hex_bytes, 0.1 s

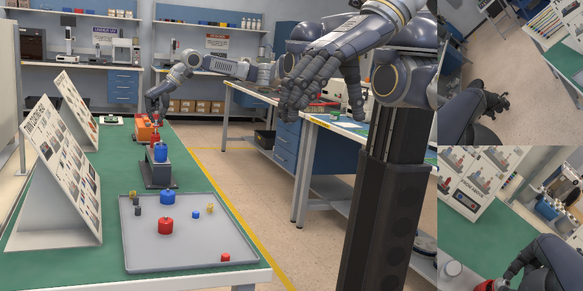R -191 279 1327, 0 100 0, -96 0 -28, 1, tips 15 35 124, 16 57 125, 7 45 65, -10 43 57, -22 41 52. L 155 87 552, 0 100 0, 96 0 27, 96, tips 15 12 123, 21 -106 124, 4 -106 125, -13 -107 122, -28 -104 102. Base. Camera 1314, 2 26 97, 100 -8 0

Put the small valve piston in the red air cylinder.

7FA804838800800800FFF800800800800800800800800800800800800800800800800800800800800800000800800800800800800800800800800800800800800800800800800
